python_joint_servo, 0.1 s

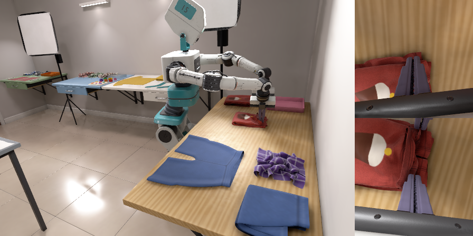R joints 89 42 -100 80 -72 64 -51, 549 -174 824, 5 37 -93, 99 -11 1, 2. L joints 95 -16 -123 35 -61 77 130, 561 -46 821, 1 5 -100, 99 -11 0, 3. Torso joints 307. Base. Camera 415 -1455 1369, -27 89 -38, 96 26 -8
right.servo_j([1.548, 0.736, -1.752, 1.399, -1.259, 1.116, -0.897])
right.gripper.move(0.002)
left.servo_j([1.655, -0.283, -2.139, 0.613, -1.070, 1.346, 2.273])
left.gripper.move(0.003)
torso.move(0.307)
base.move(0.000, 0.000, 0.000)

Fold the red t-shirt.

right.servo_j([1.551, 0.733, -1.747, 1.389, -1.266, 1.109, -0.905])
right.gripper.move(0.018)
left.servo_j([1.663, -0.279, -2.140, 0.618, -1.078, 1.327, 2.276])
left.gripper.move(0.018)
